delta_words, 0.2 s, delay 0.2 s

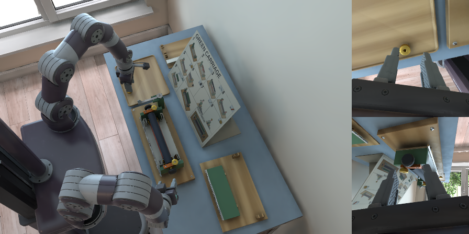R -63 1336 428, 11 69 72, -96 25 -9, 46. L -244 1396 921, 0 100 -2, -9 -2 -100, 40. Base. Camera 1474, -2 88 47, 100 2 0

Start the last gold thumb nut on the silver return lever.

R right 0 L left 13 down 15 away 7 tipaway 1 ccw 15 open 1 B500500500
